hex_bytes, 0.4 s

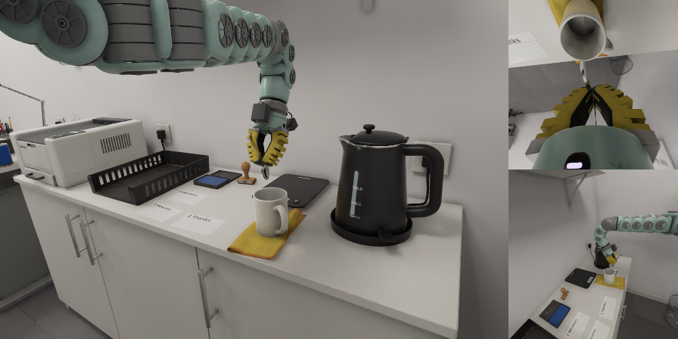R 8 191 616, -22 88 -41, 87 -1 -49, 0. Camera 380, -2 32 95, 100 7 0

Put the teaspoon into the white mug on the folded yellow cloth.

85880285B8087F7805FFF
